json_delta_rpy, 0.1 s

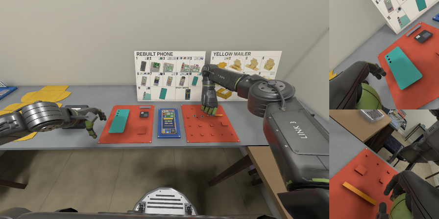R 519 -229 34, -2 0 -100, -100 -4 2, 7, tips 17 31 107, 18 63 108, 7 44 74, -10 40 66, -22 39 60. L 383 311 76, 0 0 -100, -100 -4 0, 80, tips 16 1 125, 24 -94 126, 7 -94 125, -10 -40 66, -22 -39 59. Base. Camera 102 4 492, 69 2 -73, 3 -100 0

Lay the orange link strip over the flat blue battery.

{"right": {"position": {"x": 0.3, "y": -0.8, "z": -1.0}}}
